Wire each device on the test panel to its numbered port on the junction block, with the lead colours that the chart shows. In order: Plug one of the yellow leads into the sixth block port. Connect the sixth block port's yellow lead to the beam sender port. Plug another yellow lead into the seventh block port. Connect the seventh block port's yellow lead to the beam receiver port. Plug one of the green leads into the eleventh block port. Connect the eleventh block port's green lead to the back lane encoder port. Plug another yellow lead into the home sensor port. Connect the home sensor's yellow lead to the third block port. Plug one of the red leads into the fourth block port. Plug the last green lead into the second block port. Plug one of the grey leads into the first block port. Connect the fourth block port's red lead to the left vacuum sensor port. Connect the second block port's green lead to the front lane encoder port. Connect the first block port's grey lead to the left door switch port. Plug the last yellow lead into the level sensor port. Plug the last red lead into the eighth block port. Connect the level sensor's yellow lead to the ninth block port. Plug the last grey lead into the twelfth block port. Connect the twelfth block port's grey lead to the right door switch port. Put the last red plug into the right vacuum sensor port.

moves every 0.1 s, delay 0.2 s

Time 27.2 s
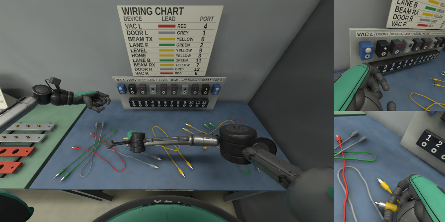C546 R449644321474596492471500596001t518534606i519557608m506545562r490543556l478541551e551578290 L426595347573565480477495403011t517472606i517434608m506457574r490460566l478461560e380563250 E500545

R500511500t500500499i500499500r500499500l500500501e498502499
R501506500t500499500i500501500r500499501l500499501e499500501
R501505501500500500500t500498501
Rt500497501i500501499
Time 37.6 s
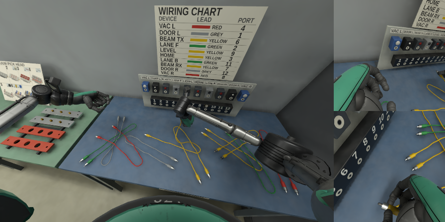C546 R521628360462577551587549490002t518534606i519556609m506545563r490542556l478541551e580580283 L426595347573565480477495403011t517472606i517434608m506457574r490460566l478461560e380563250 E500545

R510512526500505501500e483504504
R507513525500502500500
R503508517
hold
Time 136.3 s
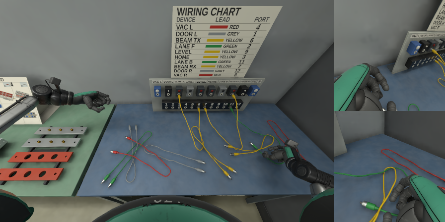C546 R625637313474583550589500546011t517529606i517566608m506543575r490540566l479539560e576598202 L426595347573565480477495403011t517472606i517434608m506457574r490460566l478461560e380563250 E500545

hold
hold
hold
hold
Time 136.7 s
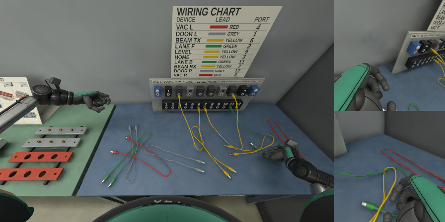C546 R625637313474583550589500546011t517529606i517566608m506543575r490540566l479539560e576598202 L426595347573565480477495403011t517472606i517434608m506457574r490460566l478461560e380563250 E500545

hold
hold
hold
hold
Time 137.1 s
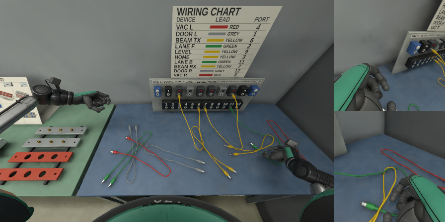C546 R625637313474583550589500546011t517529606i517566608m506543575r490540566l479539560e576598202 L426595347573565480477495403011t517472606i517434608m506457574r490460566l478461560e380563250 E500545

hold
R499501502498500500500
R497506512491502496500
R494512523484503492500
R493514529480504490500
R493515528479504490500
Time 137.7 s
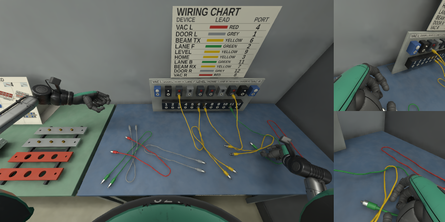C546 R624640318479589540590500545011t517529606i517566608m506543575r490540566l479539560e576601210 L426594347573565480477495403011t517472606i517434608m506457574r490460566l478461560e380563251 E500545

R495513520484503492500
R497513512491502495500
R499513504496501498500
R499513500t500503500i500497500
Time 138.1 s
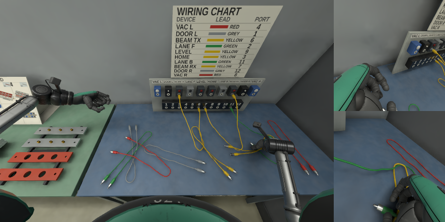C546 R623646325491598520592500540011t517529606i517566608m506543575r490540566l479539560e576604224 L426595347573565479477495403011t517472606i517434608m506457574r490460566l478461560e380563250 E500545

R499508499t500505500i500495500
hold
R500503500i500495500
Ri500495500
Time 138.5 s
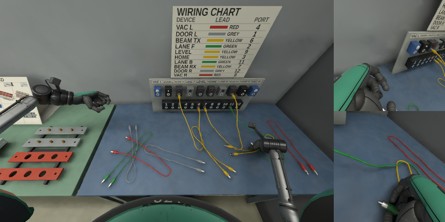C546 R623649326492598519592500540006t517532606i518562608m506543574r490540566l479539560e576604226 L426595347573565480477495403011t517472606i517434608m506457574r490460566l478461560e380563251 E500545

Rt500501500
Rt500501499i500498499
Rt501508496i501492496m500500497r500500497l500500498
R499503501t502515492i503487492l501500497
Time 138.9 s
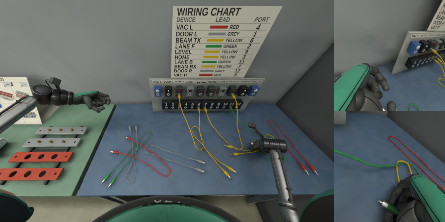C546 R623649326492598519592500540003t517533606i518559607m506543574r490540566l479539560e576604225 L426595347573565480477495403011t517472606i517434608m506457574r490460566l478461560e380563250 E500545

R496501507t502517491i503484490m500500497r500500497
R493499515i503484491m500500497r500500497l501501497
R491498521t502514493i503486493m500500497r500500497
R489498525t502510496i501490495m500500497r500500497l500500498
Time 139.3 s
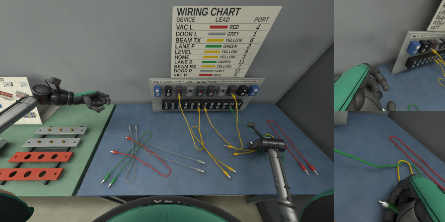C546 R621649329492598519592500540000t517535605i520557606m506543570r490540562l479539556e575605228 L426594347573565480477495403011t517472606i517434608m506457574r490460566l478461560e380563250 E500545

R488499526t501506498i501493497m500500497r500500497l500500498
R489499526m500500497l500500498
R491499522m500500497r500501497l500501498
R493499518t501505498i501494497r500501498
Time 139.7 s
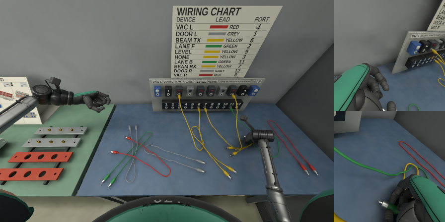C546 R617649339491598519592500540001t517534606i518558608m506543566r490540559l479540553e574605237 L426595347573565480477495403011t517472606i517434608m506457574r490460566l478461560e380563250 E500545

R495500510t500502499i500498499m500500501r500500501l500500501
Rt500499500i500501500m500500502
R500500500i500501500
Rt500498500i500501499
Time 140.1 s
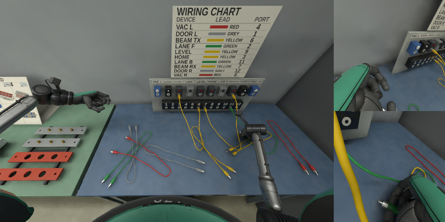C546 R615649344492598519592500540002t517534606i518559608m506543566r490540559l478540553e573605242 L426595347573565480477495403011t517472606i517434608m506457574r490460566l478461560e380563250 E500545

Rt500497500i500502500
Rt500494500i499506500m500500501r500500501l500499501
R500500500m500500504r500500502l500500502
Rt500498500i499505500m500500506r500498503l500500503
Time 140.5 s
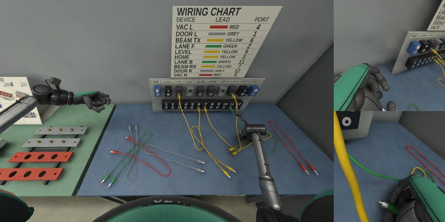C546 R615649344492598519592500540008t517530606i518562608m506543567r490540559l478540554e573605242 L426595347573565480477495403011t517472606i517434608m506457574r490460566l478461560e380563250 E500545

Rm500500505r500499503l500500503
Rm500500503
Ri500501500r500500502l500500502
R500499500m500500501r500500502
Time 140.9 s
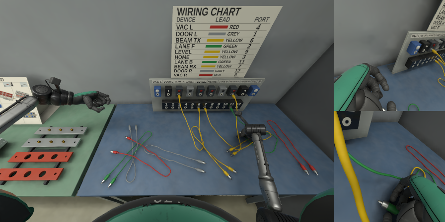C546 R615649344492598519592500540012t517528606i517566607m506543573r490539563l478540557e573605242 L426595347573565480477495403011t517472606i517434608m506457574r490460566l478461560e380563250 E500545

R500493499501500500500
R501486497503501501500i500499500r500501502l501499501
R503482490510502504500
R506480483518503507500e504501464
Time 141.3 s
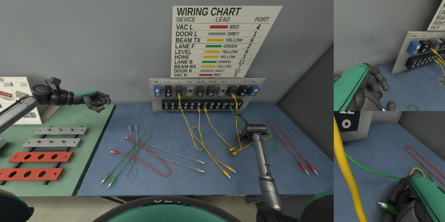C546 R615646343491597521592500540012t517528606i517567607m506543574r490539565l478539559e573605241 L426595347573565480477495403011t517472606i517434608m506457574r490460566l478461560e380563250 E500545

R508481478523504509500e507499453
R509482478523505509500e501498455
R505489485515503506500
hold
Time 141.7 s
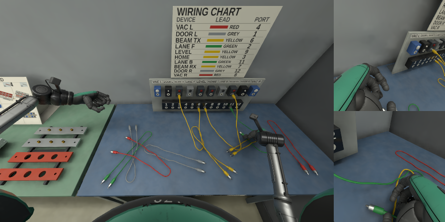C546 R617638337483586548594500535012t517528606i517566607m506543574r491540566l479539559e574605224 L426594347573565480477495403011t517472606i517434608m506457574r490460566l478461560e380563250 E500545

R500499501
hold
hold
hold
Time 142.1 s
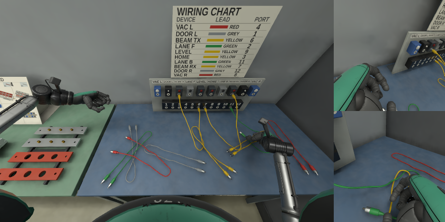C546 R618636335481583552594500534012t517528606i517566607m506543574r491540566l479539559e574604221 L426595347573565480477495403011t517472606i517434608m506457574r490460566l478461560e380563250 E500545

hold
R500500499
R500500499
hold
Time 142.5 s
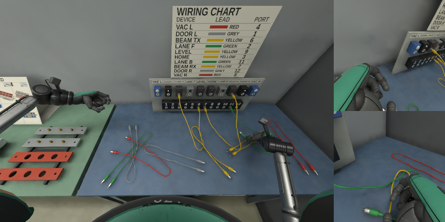C546 R618636335481583552594500534012t517528606i517566607m506543574r491540566l479539559e573604222 L426594347573565480477495403011t517472606i517434608m506457574r490460566l478461560e380563250 E500545

hold
hold
hold
R497507509500499500500
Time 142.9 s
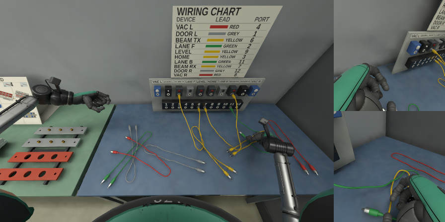C546 R618637335481583552594500534012t517528606i517566607m506543574r491540566l479539559e573604221 L426594347573565480477495403011t517472606i517434608m506457574r490460566l478461560e380563250 E500545

R495514518500498500500
R493517522500498500500
R494517520500498500500
R495515514
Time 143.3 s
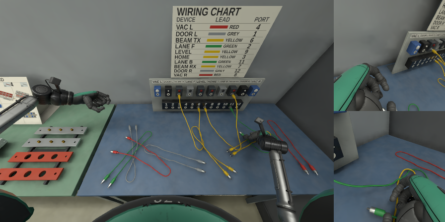C546 R616641341480583552593500536012t517528606i517566607m506543574r491540566l479539559e573605226 L426594347573565480477495403011t517472606i517434608m506457574r490460566l478461560e380563250 E500545

R498513507501499500500
R499513501
R500512500
hold
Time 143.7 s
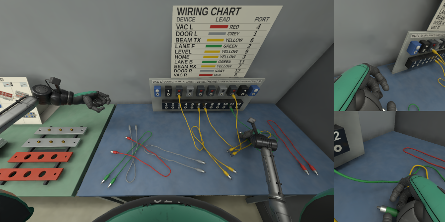C546 R614647345479583552593500538012t517528606i517566607m506543574r491540566l479539559e573605230 L426594347573565480477495403011t517472606i517434608m506457574r490460566l478461560e380563250 E500545

R499506499
Rt500505500i500495500
hold
Rt500503500i500495500
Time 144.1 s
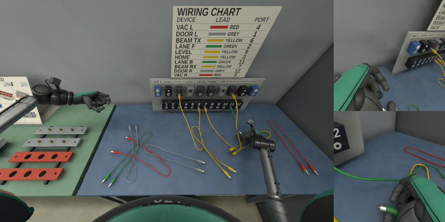C546 R615648345480583552593499538011t517529606i518565608m506543574r490540566l479539559e573605230 L426595347573565480477495403011t517472606i517434608m506457574r490460566l478461560e380563250 E500545

Rt500498500i501495500
Rt500497500i501495500
Ri501495500
Ri500495500
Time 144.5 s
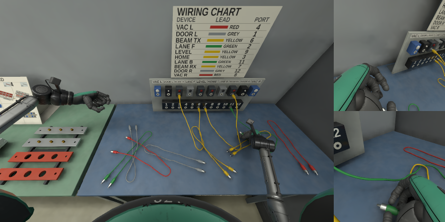C546 R615648345480583552593499538007t517529606i519558608m506543574r490540566l479539559e573605230 L426594347573565480477495403011t517472606i517434608m506457574r490460566l478461560e380563250 E500545

Ri500495500
Ri500495500
Rt501508498i501494497m500500499r500501499
Rt502515494i503489492m500500497r500500497l500500498
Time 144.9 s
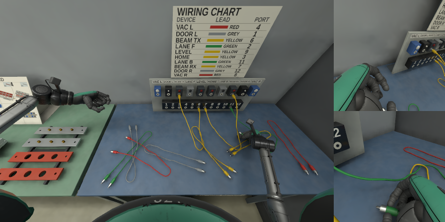C546 R615648345480583552593499538006t517528607i519553608m506543574r490540566l479539559e573606230 L426594347573565480477495403011t517472606i517434608m506457574r490460566l478461560e380563250 E500545

Rt502521490i504484487m500500497l501500497
Ri504482487m500500497r500500497
Rt501519489m500500497r500500497l501501497
Ri504480486m500500497r500500497
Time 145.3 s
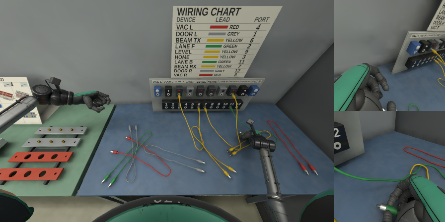C546 R615648345480583552593499538002t519532607i519554609m507543570r490540563l479539557e573605230 L426594347573565480477495403011t517472606i517434608m506457574r490460566l478461560e380563250 E500545

Rt501519489m500500497r500500497l500500498
R499503499m500500497r500500497l500500498
R499500499
R499493500t501519488i504479485m500500497r500501497l500501498
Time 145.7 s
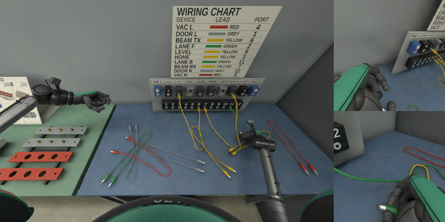C546 R615648345480583552593499538001t518533607i519555609m507543566r490540560l479539554e573605230 L426594347573565480477495403011t517472606i517434608m506457574r490460566l478461560e380563250 E500545

R499484500
R500476500
R500471500m500501499r500501498l500501499
R500476500t501518489i504481486e507498499
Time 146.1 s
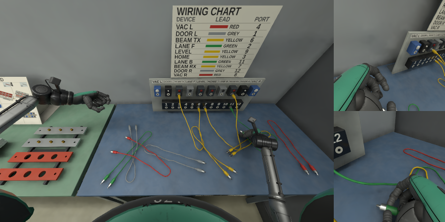C546 R614642345479583552593500537001t518533608i519555610m507543564r490541558l479540552e573605229 L426594347573565480477495403011t517472606i517434608m506457574r490460566l478461560e380563250 E500545

R500487500t501513492i503484489m500501499l500501499
Rt500509494i502488492m500501499r499501499l500501499
hold
Rr500501499
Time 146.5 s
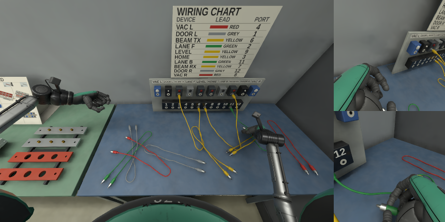C546 R614636345479583552593500537002t518533608i519555610m507545562r490542556l478542551e574605229 L426594347573565480477495403011t517472606i517434608m506457574r490460566l478461560e380563250 E500545

Rr500501500
hold
R501495488499503501500
R500487471498507501500e501497475
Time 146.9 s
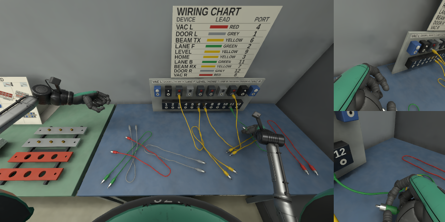C546 R614636345479583552593500538002t518533608i521555610m507545562r490543556l478542550e575605229 L426594347573565480477495403011t517472606i517434608m506457574r490460566l478461560e380563250 E500545

R497476465498510501500e500497472
R494466473499510501500t502511493i501486490e499498482
R488459485499509502500t502513492i501484489e503499495
R482456495498509502500t502515491i502482488e507499506
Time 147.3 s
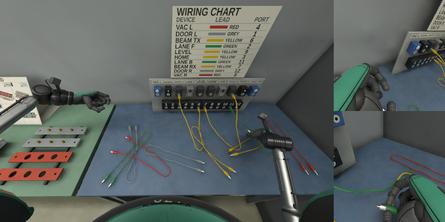C546 R614627333484583553597502526002t518533608i520555610m507545562r490543556l478542550e574604221 L426595347573565480477495403011t517472606i517434608m506457574r490460566l478461560e380563251 E500545

R475457502498508502500t501517490i504481487e501502517
R469460506499508502500t502519488i505480485e494504526
R465464512501508502500i505479484
R465467519503508502500e495502536
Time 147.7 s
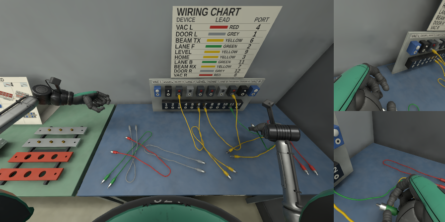C546 R604610332488584553599505514002t519533608i519555610m507545562r490543556l478542550e574605226 L426595347573565480477495403011t517472606i517434608m506457574r490460566l478461560e380563250 E500545

R467471527505508502500e502498538
R471475532507508502500e498497540
R473481536506508502500e491496542
R474487536503508502500e495492543
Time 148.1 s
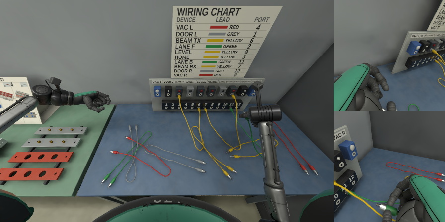C546 R591598343493579560600507502002t519533608i518555610m507545562r490543556l478542550e572605241 L426595347573565480477495403011t517472606i517434608m506457574r490460566l478461560e380563250 E500545

R478498535497507502500e498488543
R485513532490506502500e494487542
R491519529489504502500e496486535
R496517527493502501500e504487526
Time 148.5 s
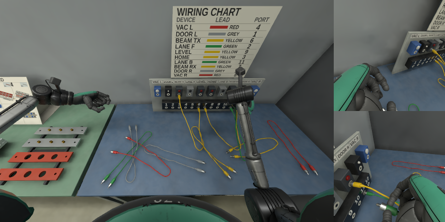C546 R582597357497582558599510491002t519533608i518555610m507545562r490543556l478542550e570601259 L426595347573565480477495403011t517472606i517434608m506457574r490460566l478461560e380563250 E500545

R499514526e504489519
R500514526e499492516
R500509520
hold
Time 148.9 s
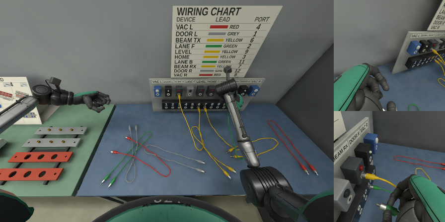C546 R581604368497585552599510489002t519533608i518555610m507545562r490543556l478542550e570596269 L426595347573565480477495403011t517472606i517434608m506457574r490460566l478461560e380563250 E500545

hold
R500500499t501515491i504483488
Rt500510494i503487492r500501499
R501500504500498500500i503488492
